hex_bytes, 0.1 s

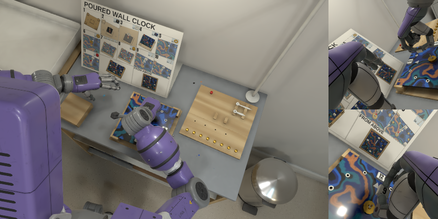R -58 959 376, -1 100 -2, 40 2 92, 7, tips 18 31 107, 19 61 108, 6 45 63, -11 43 56. L -221 894 441, 35 93 12, -88 37 -29, 96, tips 15 9 124, 21 -102 125, 4 -102 125, -12 -103 122. Base. Camera 1033, 0 92 38, 100 0 0

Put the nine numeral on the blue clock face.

8FF7C381C800800800FFF800800800800800800800800800800800800800800800800800800000800800800800800800800800800800800800800800800
